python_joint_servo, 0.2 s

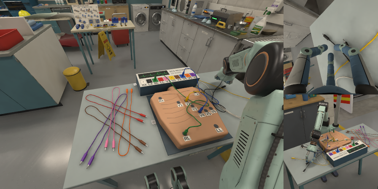R joints 39 22 88 -20 20 -142, 512 -470 55, 38 -58 -72, -39 61 -69, 20, tips 0 -18 147, 16 9 147, -16 9 147. Torso joints 87. Base. Head -13 46. Camera 80 192 484, 68 -16 -72, -22 -97 0
arm.servo_j([0.683, 0.383, 1.530, -0.344, 0.345, -2.480])
arm.gripper.move(0.020)
arm.move_thumb(0.000, -0.018, 0.147)
arm.move_index(0.016, 0.009, 0.147)
arm.move_middle(-0.016, 0.009, 0.147)
torso.move(0.087)
base.move(0.000, 0.000, 0.000)
head.move(-0.225, 0.799)

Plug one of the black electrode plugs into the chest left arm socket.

arm.servo_j([0.691, 0.393, 1.547, -0.319, 0.298, -2.528])
arm.gripper.move(0.021)
head.move(-0.223, 0.799)
